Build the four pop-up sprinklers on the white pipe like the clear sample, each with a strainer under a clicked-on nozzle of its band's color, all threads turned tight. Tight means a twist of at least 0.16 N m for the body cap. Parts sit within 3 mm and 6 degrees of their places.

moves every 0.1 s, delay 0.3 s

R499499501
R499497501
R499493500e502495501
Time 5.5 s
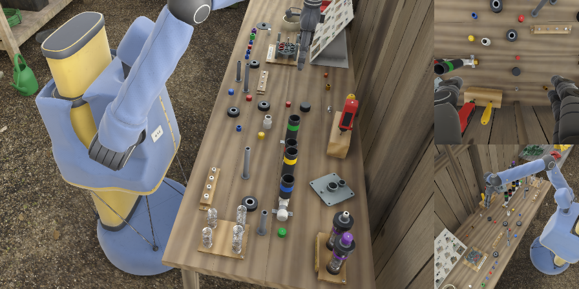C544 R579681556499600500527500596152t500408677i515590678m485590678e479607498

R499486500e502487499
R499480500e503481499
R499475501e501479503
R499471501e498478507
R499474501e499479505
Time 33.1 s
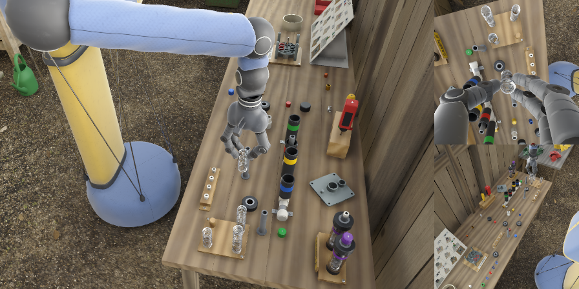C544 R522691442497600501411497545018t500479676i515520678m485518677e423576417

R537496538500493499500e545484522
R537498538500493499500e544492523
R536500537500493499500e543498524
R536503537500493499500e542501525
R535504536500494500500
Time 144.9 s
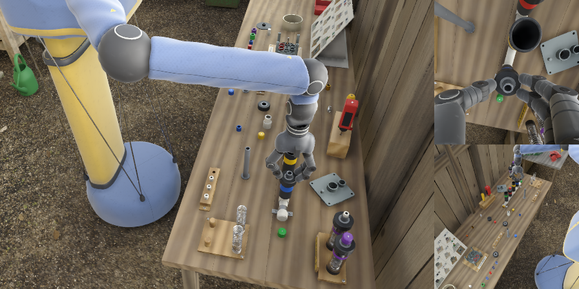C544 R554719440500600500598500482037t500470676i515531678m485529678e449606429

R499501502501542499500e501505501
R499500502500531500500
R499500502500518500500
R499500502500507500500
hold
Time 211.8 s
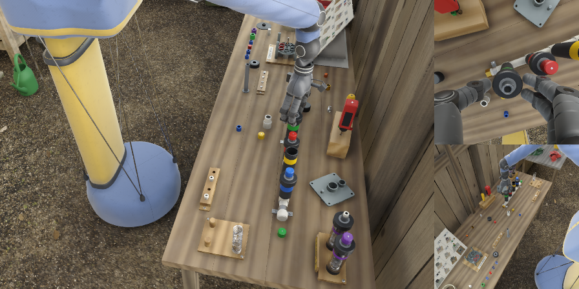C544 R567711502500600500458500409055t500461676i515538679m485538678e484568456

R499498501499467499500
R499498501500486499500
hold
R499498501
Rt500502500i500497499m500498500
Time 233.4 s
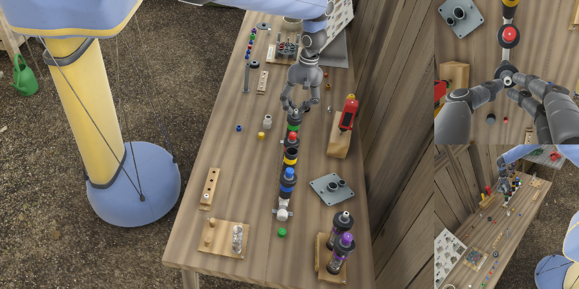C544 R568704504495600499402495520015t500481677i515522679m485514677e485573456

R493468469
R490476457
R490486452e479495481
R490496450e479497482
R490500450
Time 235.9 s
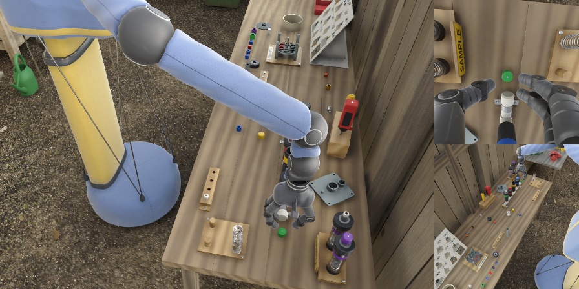C544 R550741410496600501402496520039t500468677i515530679m485530678e461598435

hold
hold
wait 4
R499504502t500506500i500494499m500495500
R499511502
R499514502i500494500m500495500
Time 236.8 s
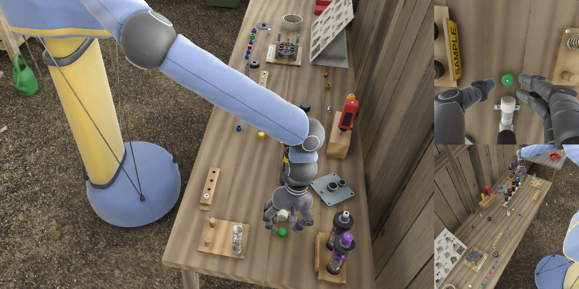C544 R550744410497600501402496520039t500468677i515530679m485530678e461599435

R499512501t500505500i500495500m500495500
R499509501t500505500i500495500m500495500
R499506502t500505500i500495500m500495500
R499503502t500505500i500495500m500495500
Rt500505500i500495500m500495500
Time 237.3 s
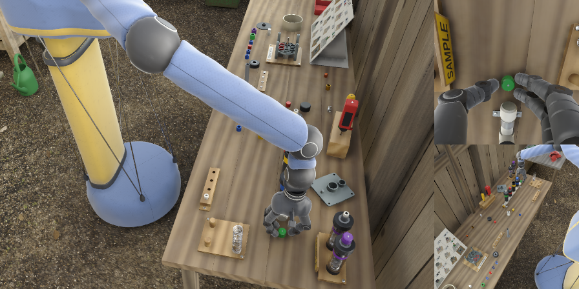C544 R550750410496600501402496520025t500476677i515523678m485523678e463603437

Rt500501500i500498500m500499500
Rt500510496i500492497m500493497
R498498501t500521490i500485493m500485493
R499492501t500529485i500478490m500479490
R499483501t500527486i500480491m500480491
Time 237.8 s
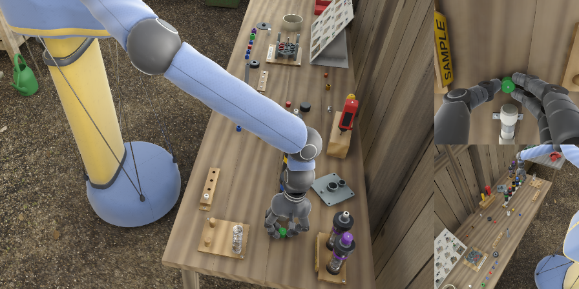C544 R550751410497600501402497520017t500480677i515519679m485519678e463604437

R499471502t500526487i500480492m500479492
R499461504
R500453507e498475496
R501448511
R502446516500500501500
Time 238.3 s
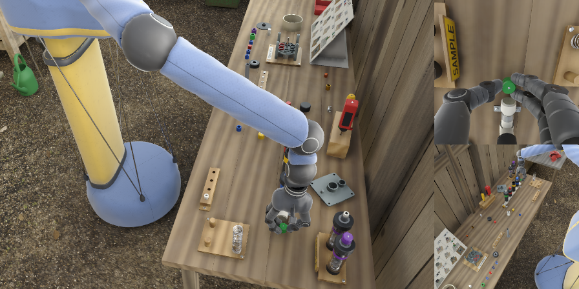C544 R550741411497600501402497520012t500483675i515517677m485518677e460598434

R502448522
R504453529
R506456535
R507463541
R508468546e511486508
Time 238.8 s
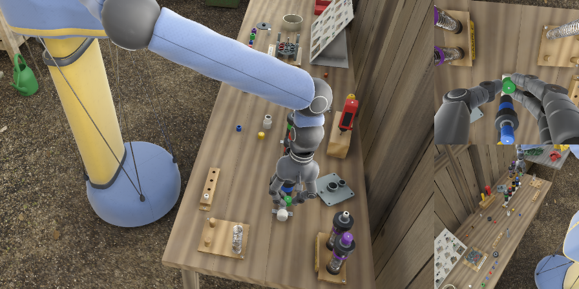C544 R552715420497600500402497520012t500483675i515517677m485518678e454582430

R508475549e513490509
R508479551e516492511
R509484552
R509488553
R509491554
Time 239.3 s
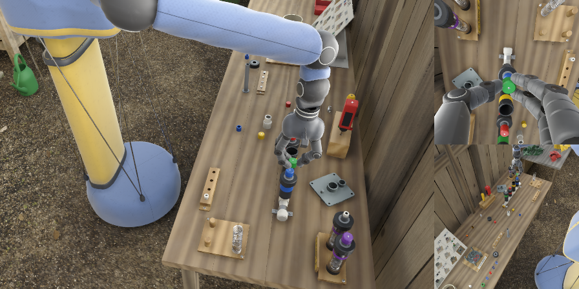C544 R556700443496600500402497520012t500483675i515517677m485518678e457574433

R509493554
R509493554e524500518
R509494554e525498520
R509493555e524499520
R509493553t500525488m500478490e524500521
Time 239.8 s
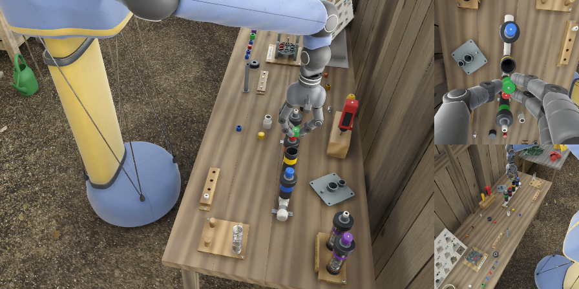C544 R562696472496600500402496520012t500483675i515517677m485518678e467573440

R507492546e522489522
R506492538e519487520
R504492528e513492514
R502494518e509499509
R500496509e504501504
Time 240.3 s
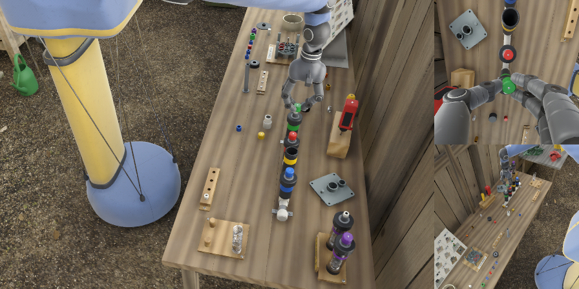C544 R567693497496600500402496520012t500483675i515516677m485518677e479567451

hold
hold
hold
R499505502t500528486i500478490m500476489
R499513502t500530484i500476489m500474488
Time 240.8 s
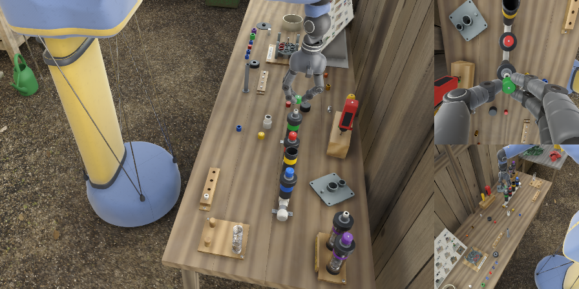C544 R568691501496600501402496520012t500483675i515516677m485518677e481566453

R499519501
R500518501
R499514501
R499509501
R499508501
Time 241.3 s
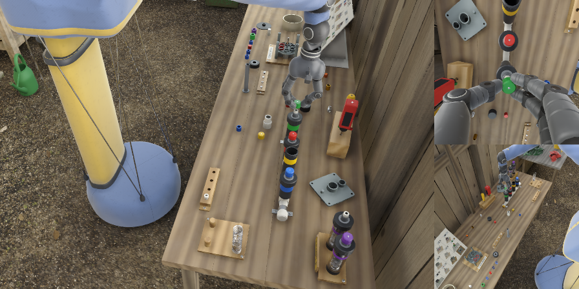C544 R568699502496600501402496520012t500483675i515516677m485518677e482571454

R499509502
R499510502
R499511501
R499513501
R499512501
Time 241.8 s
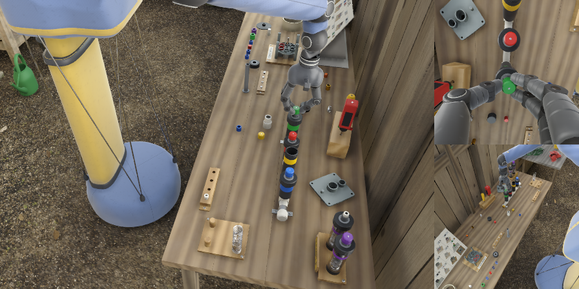C544 R568704502496600501402496520011t500483675i515516677m485518677e483574454

R498511501t500531483m500475489
R498511501
hold
hold
hold
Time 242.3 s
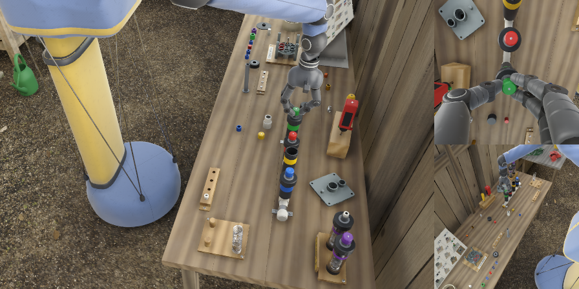C544 R568705501496600501402496520011t500484674i515516676m485518677e484575454

R497504502t500527486i500477490m500475490
R497499502t500522490i500481493m500479493e499499499
R498496502t500518493i500486495m500484495e499498499
R498494502t500512496i500490497m500488497e499498499
R498495502500500499500t500507498i500494498m500492498e500500500
Rt500505498i500495498m500494498
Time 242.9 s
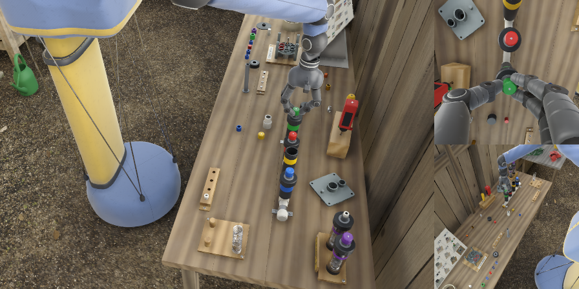C544 R568705501496600501402496520011t500484675i515516677m485519677e483574454

Rt500504499i500496499m500495499
Rt500504499i500497499m500496499
Rt500503499i500498499m500498499
Rt500501500i500499500m500499500
R499499501t500499500i500501500m500501500
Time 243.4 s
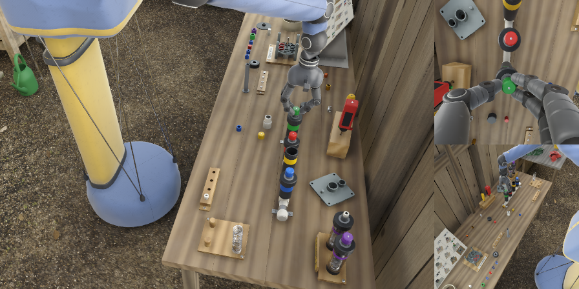C544 R568704502496600501402496520014t500482676i515517678m485519678e483573454

R499500501t500498500i500502500m500502500
R498498501t500497500i500503500m500503500
R498486502t500496500i500504500m500504500
R498473505t500494500i500506500m500505500
R492468520m500503499
R486471536
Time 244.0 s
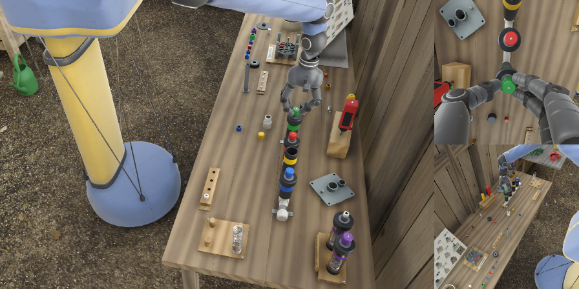C544 R568704501496600501402496520020t500479676i515520678m485522679e482572453

R482483548e510493512
R481495553e514497516
R480503554
R480507553
R480510552
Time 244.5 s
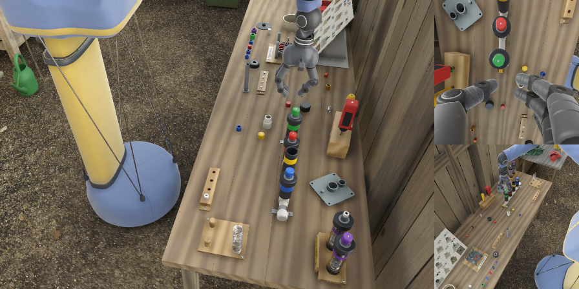C544 R563691514497600501402497520030t500473676i515525678m485526678e483567455

R479512552
R480513552e520512524
R480513553e520511525
R480514553e520512527
R481515552501500501500
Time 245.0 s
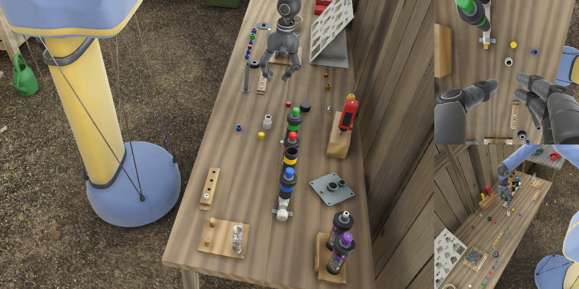C544 R552697545497600500402497520030t500473676i515525678m485526678e494571467

R481515551
R481515551
R480516551
R480515551e518515535
R483512545
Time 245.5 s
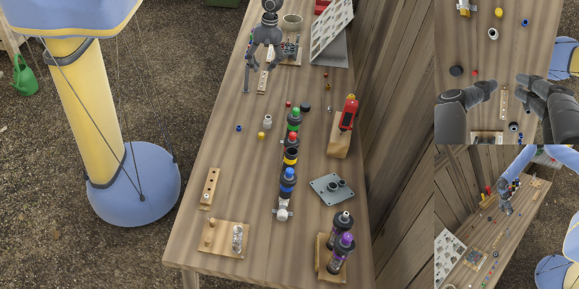C544 R542705573496600501402496520030t500473676i515525678m485526678e505578484

R486508536
R490504526
R493501517
R496499509
hold
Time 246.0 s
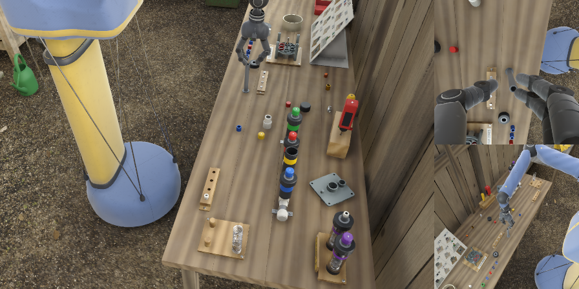C544 R534712596496600500402496520030t500473676i515525678m485526678e513584500

hold
hold
hold
hold
R499500501
hold
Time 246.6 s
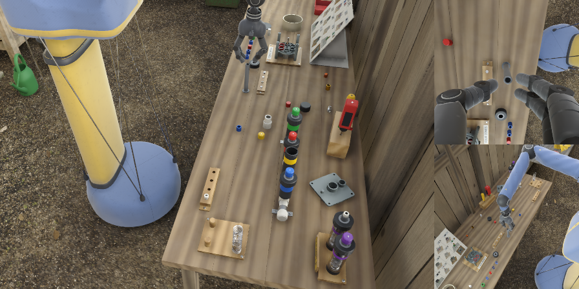C544 R533712599496600501402496520030t500473676i515525678m485526678e514585501

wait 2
R500505501t500504500i500495500m500496500
R500512501
R500515501t500504500i500495500m500496500
R499513501t500504500i500495500m500496500
R499510501t500504500i500495500m500496500
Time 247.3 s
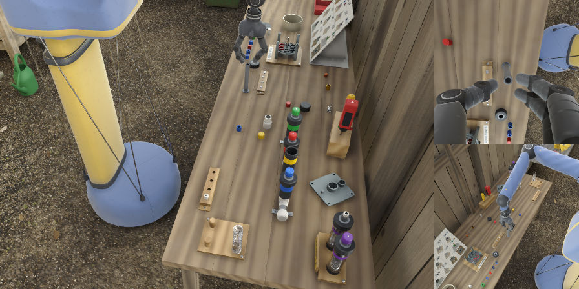C544 R533714599496600501402496520026t500475676i515523678m485524678e514587502

R499507501t500504500i500495500m500496500
R499503501t500504500i500495500m500496500
Rt500504500i500495500m500496500
R499499501t500504500i500495500m500496500
Rt500499500i500495500m500496500
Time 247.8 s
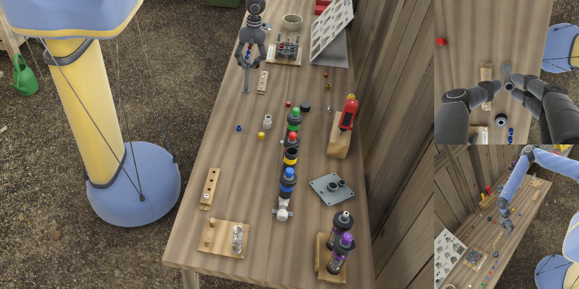C544 R533720599496600501402495520015t500481676i515517678m485519678e514590502

R499498501t500499500i500494500m500501500
R499493501t500502499i500498499m500499499
R499485500t500509497i500497498m500497498
R500473497t500510497i500495497m500494498
R501464493t500507498e495477488
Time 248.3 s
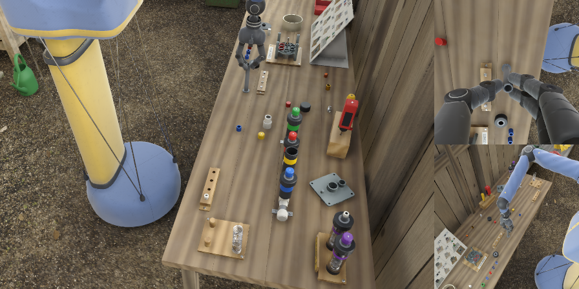C544 R533720599496600501402496520009t500482677i515510679m485516678e514590502

R502459484t500507497i500494497m500493498e491471481
R504457476i500493497e488470476
R506459467t500509496m500492497
R507465462t500510496i500493497m500491497e481473467
R508470457i500492497e478463469
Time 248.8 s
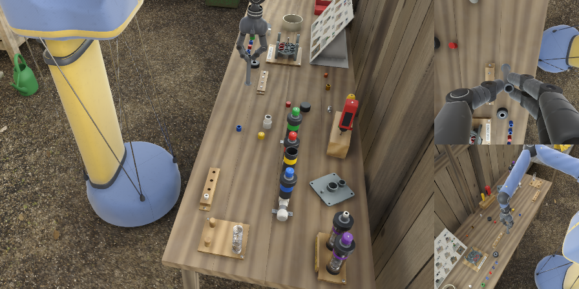C544 R534704593496600501402496520005t500485676i515510678m485515678e510577494

R509472456e477463471
R509475454e476476468
R508480453e476488467
R510482451e475491467
R509485451e476493470
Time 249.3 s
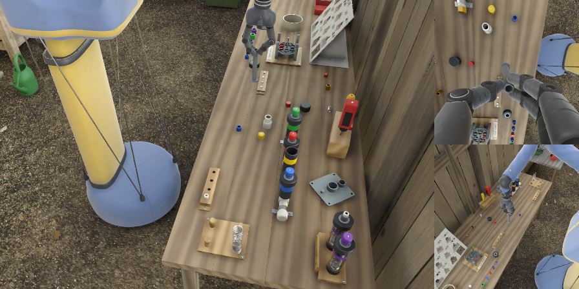C544 R538688573496600501402496520004t500485676i515509677m485515678e501562480

R509486450e476494472
R509487450e476496473
R509488450e476496475
R510489450
R510491450
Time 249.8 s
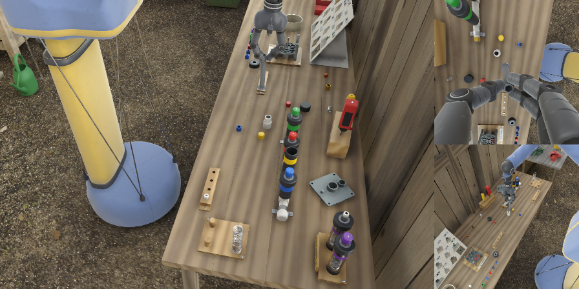C544 R543679543496600502402495520004t500485676i515509677m485515678e484556460

R510491450
R509493449e481499483
R510494449e483499485
R510495449i500494497m500490496e485501487
R509495449e486502488
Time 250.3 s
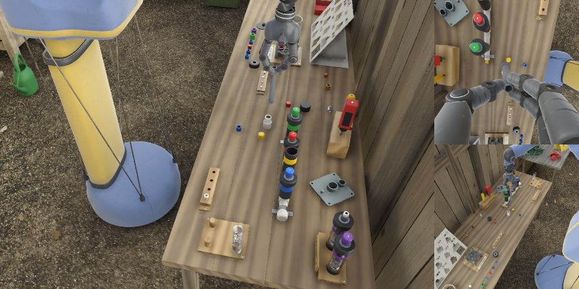C544 R548675518495600502402495520004t500485676i515509677m485515678e474555450

R509496449e488502490
R510497450
R509499450
R509500451
R508501457
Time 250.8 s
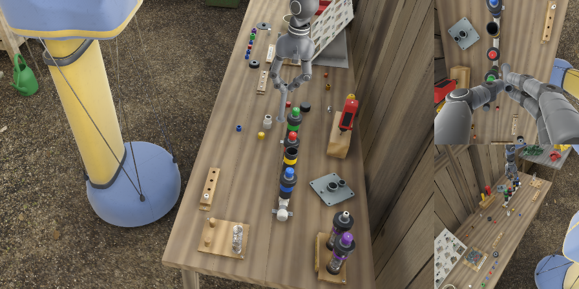C544 R554673487495600502402495520004t500485676i515510677m485514677e463554441

R506502465
R504501475
R502500484e503500502
R501499493e503500502
hold
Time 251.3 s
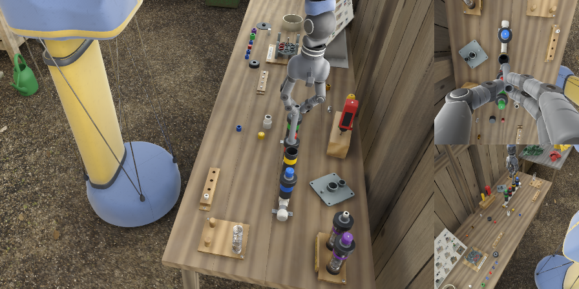C544 R559674465495600502402495520004t500485676i515510677m485514677e460557439

R499499502499500500500
hold
R498499501
R497501501501500499500
R496504501503500499500i500495498
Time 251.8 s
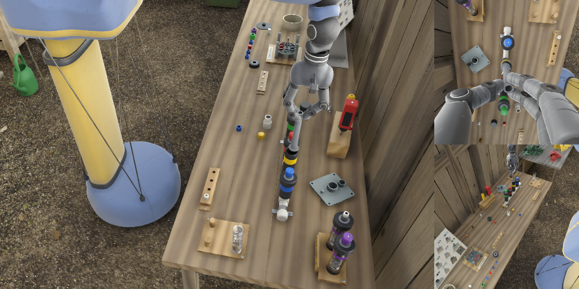C544 R560675460495600501402495520004t500485676i515510677m485514677e461556439

R496506501
R498506501
R500506502
R500507502
R499511502
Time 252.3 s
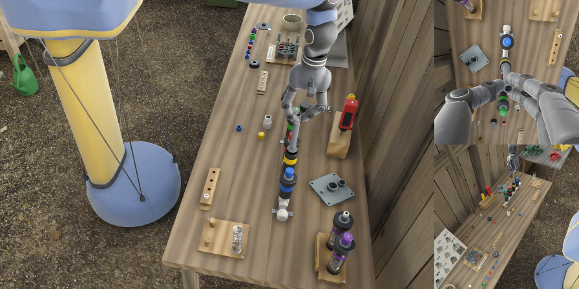C544 R559677460496600504402495520004t500485676i515510677m485514677e459558437

R498516501
R499524501
R499530501
R499533502e509517503
R499533501
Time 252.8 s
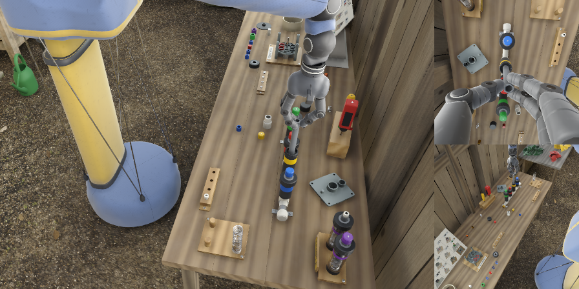C544 R559685460496600504402495520004t500485676i515510677m485514677e461563437

R499532501
R499530501
R499521502
R499512502
R499503501
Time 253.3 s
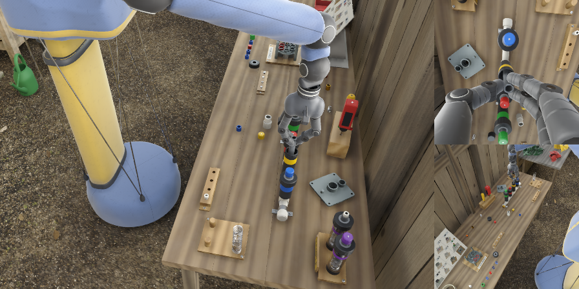C544 R559703460496600504402495520004t500485676i515510677m485514677e464572438

hold
hold
hold
R499499501t500508497i500496499m500492497
R499498501t500503499i500499500m500497499
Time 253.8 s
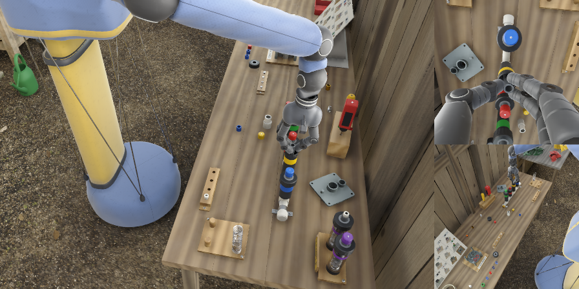C544 R559708460496600504402495520004t500485676i515510677m485514677e465574438

Rt500499500i500501500m500501500
R498496501t500498500i500502500m500502500
R497487500t500497500i500503500m500503500
R495478495t500496500i500504500m500504500
R486477482t500488500i500517500m500513500
R475483467t500487500i500519500m500515500e476492485
R469493458t500489500i500515500m500510500
